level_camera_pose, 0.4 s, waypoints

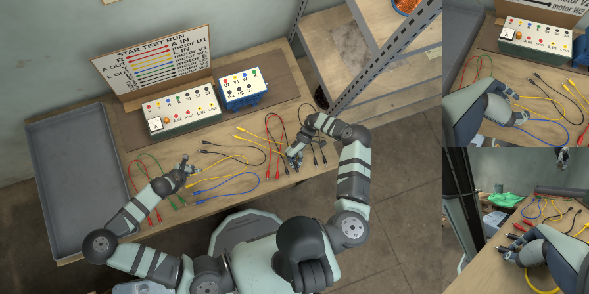R 310 1437 269, 20 71 -68, -96 0 -29, 1, tips 15 29 105, 14 48 106, 5 37 55, -8 34 50. L -97 1256 226, 74 65 18, 66 -65 -38, 17, tips 12 -19 105, 13 -60 105, 6 -37 63, -9 -34 56. Base. Camera 2268, 0 97 24, 100 0 0
R577859317520571432404500471001t500500500i500500500m500500500r500500500 L476814306574565518566435462017t500500500i500500500m500500500r500500500 B500500500

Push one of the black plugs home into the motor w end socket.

R578859317519576437404500471002t500499500i499500500m500500501r500500501 L476814307574565518566435462017i500499500m500499500
